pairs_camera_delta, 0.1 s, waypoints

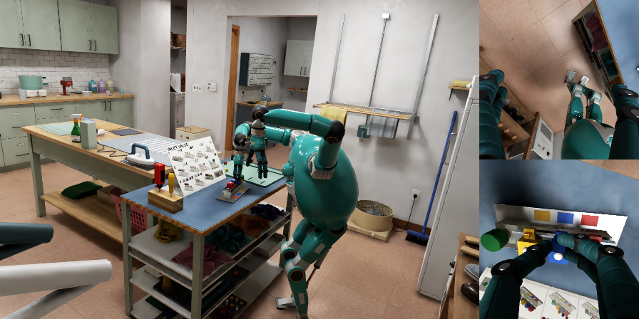R -7 100 1893, -4 91 42, -26 40 -88, 8, tips 0 -17 148, 12 6 144, -12 12 146. L 65 39 1385, -7 95 30, -39 -30 87, 126, tips 0 75 145, 12 -74 147, -12 -74 147. Base. Camera 1597, 7 -95 -29

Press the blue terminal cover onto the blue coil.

R: position x=+0 y=+1 z=+1 rotation rx=+0.0 ry=+0.0 rz=+0.1 grip=-8 thumb thumb_x=+0 thumb_y=+9 thumb_z=-3 index index_x=+0 index_y=-4 index_z=-2 middle middle_x=+0 middle_y=-13 middle_z=-5 | L: position x=+0 y=+0 z=+0 rotation rx=+0.1 ry=+0.3 rz=+0.2 | base forward=+0 left=+0 turn_left=+0.0
